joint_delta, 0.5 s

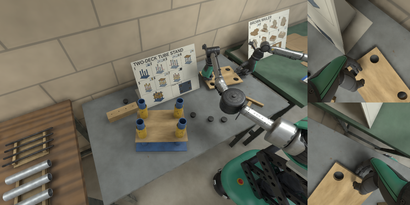R joints 98 36 -77 76 -89 82 -40, 658 -101 35, 17 79 -59, -12 -57 -81, 25, tips 15 27 124, 24 67 126, 6 66 126, -10 40 66, -21 39 60. L joints 104 22 -74 51 87 -96 107, 685 111 74, -14 -71 -69, -14 -67 73, 25, tips 15 -27 124, 24 -67 126, 6 -66 125, -10 -40 66, -21 -39 60. Torso joints 113. Base. Camera 151 776 770, 57 -23 -79, -42 -91 -4

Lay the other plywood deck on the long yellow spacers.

R500470496482492494511501t500500500i500499500m500501500r500500500l500500500 L500499500498500500499501t500500499i500500500m500500500r499500500l500500500 B500500500
